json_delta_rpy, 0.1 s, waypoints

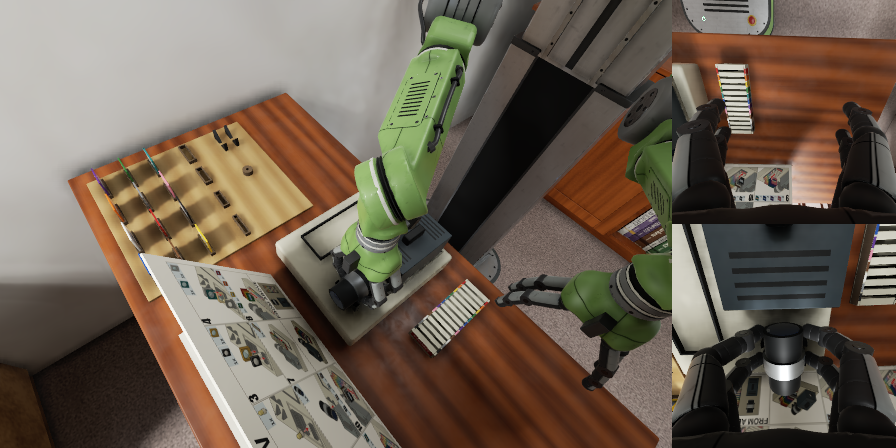R 528 58 86, -1 1 -100, 0 100 1, 39, tips 19 -28 146, 18 27 145, -18 30 146, -18 -31 146. L 382 306 151, 0 0 -100, -1 100 0, 126, tips 18 74 147, 18 -74 147, -18 -74 147, -18 74 147. Base. Camera 745 186 623, -39 -39 -83, -78 62 8

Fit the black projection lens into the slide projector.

{"right": {"position": {"x": -0.2, "y": 0.3, "z": -2.9}, "rotation": {"roll": 0.0, "pitch": -0.1, "yaw": 0.0}, "grip": 0.19, "thumb": {"thumb_x": 0.0, "thumb_y": 11.4, "thumb_z": -3.1}, "index": {"index_x": 0.0, "index_y": -16.1, "index_z": -5.0}, "middle": {"middle_x": 0.0, "middle_y": -21.0, "middle_z": -6.0}, "ring": {"ring_x": 0.0, "ring_y": 21.1, "ring_z": -6.0}}, "left": {"position": {"x": -0.5, "y": -0.8, "z": 0.5}}, "base": {"forward": -0.2, "left": 0.4, "turn_left": 0.0}}
